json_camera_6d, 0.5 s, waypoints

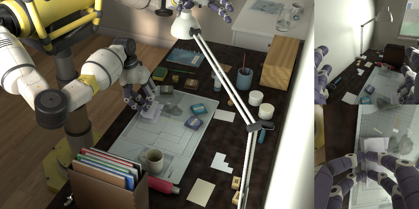R -65 -1 1818, 25 78 57, 93 -5 -35, 0, tips 29 -15 232, 29 10 231, -29 13 232, -29 -12 231. L 219 -422 1662, 0 69 -72, -100 -1 -1, 202, tips 29 117 235, 29 -117 234, -29 -117 234, -29 117 234. Camera 1953, -1 -77 -64
{"right": {"position": [-0.065, -0.001, 1.818], "rotation": [0.248, -0.623, 0.742, 0.935, -0.047, -0.352], "gripper": 0.000, "thumb": [0.029, -0.015, 0.232], "index": [0.029, 0.010, 0.231], "middle": [-0.029, 0.013, 0.232], "ring": [-0.029, -0.012, 0.231]}, "left": {"position": [0.219, -0.422, 1.662], "rotation": [0.013, -0.721, -0.692, -1.000, -0.009, -0.010], "gripper": 0.202, "thumb": [0.029, 0.117, 0.235], "index": [0.029, -0.117, 0.234], "middle": [-0.029, -0.117, 0.234], "ring": [-0.029, 0.117, 0.234]}}

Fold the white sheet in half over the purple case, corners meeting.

{"right": {"position": [-0.061, -0.002, 1.817], "rotation": [0.247, -0.620, 0.745, 0.964, 0.077, -0.255], "gripper": 0.026, "thumb": [0.029, -0.026, 0.234], "index": [0.029, 0.027, 0.235], "middle": [-0.029, 0.027, 0.234], "ring": [-0.029, -0.027, 0.235]}, "left": {"position": [0.219, -0.422, 1.663], "rotation": [0.014, -0.721, -0.692, -1.000, -0.009, -0.010], "gripper": 0.202, "thumb": [0.029, 0.117, 0.235], "index": [0.029, -0.117, 0.234], "middle": [-0.029, -0.117, 0.234], "ring": [-0.029, 0.117, 0.234]}}
